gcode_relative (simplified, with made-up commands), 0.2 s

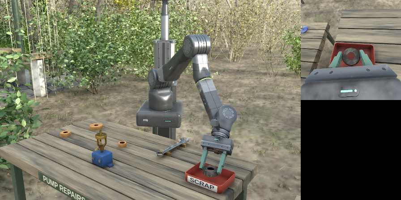R 742 277 57, 68 -26 -68, -35 -94 0, 55. Base. Camera 1723 226 570, -95 -16 -25, -17 99 -1

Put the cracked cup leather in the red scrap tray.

G91 G1 X2.1 Y-3.7 Z-11.3 A-0.1 B0.1 C1.7 S45.4
